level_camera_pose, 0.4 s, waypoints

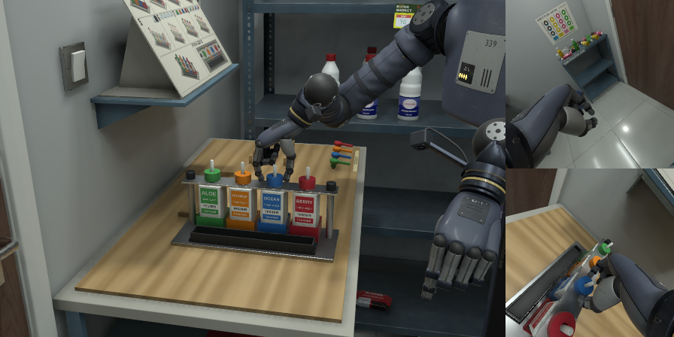R 42 452 1152, 0 100 0, -100 0 7, 26, tips 16 17 125, 15 74 126, 7 44 72, -10 41 64, -21 40 58. L 235 408 624, -25 97 -3, 43 14 89, 0, tips 15 -37 124, 17 -57 126, 6 -44 74, -10 -40 66, -21 -39 60. Base. Camera 610, 0 35 94, 100 1 0
R511613538500600500400500507026t500500500i500500500m500500500r500500500l500500500 L559602406475597497543514589000t500500500i500500500m500500500r500500500l500500500 B500500500

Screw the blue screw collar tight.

R510613538500600500400500490028t499500500i500502500m500500501r500500502l500500501 Ll501500500
